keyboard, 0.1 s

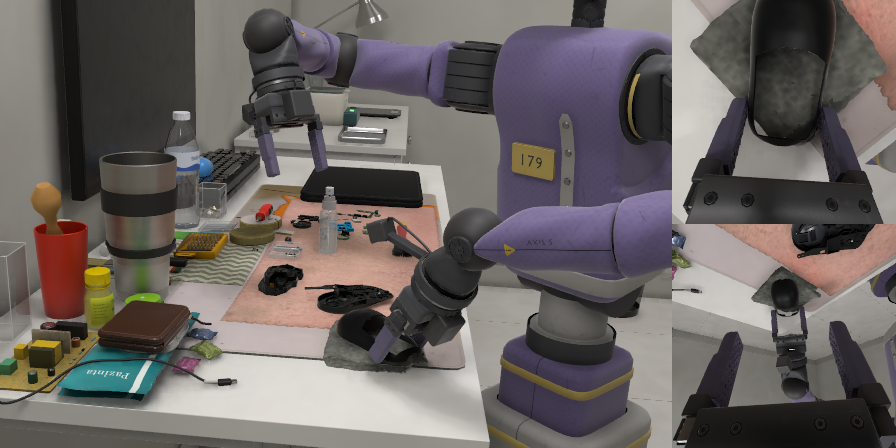R -44 194 970, 25 92 -31, 77 0 64, 68. L 89 365 796, -34 85 41, 78 0 63, 55. Camera 1145, 1 27 96, 100 -4 0

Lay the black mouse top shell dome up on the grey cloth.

L> x2
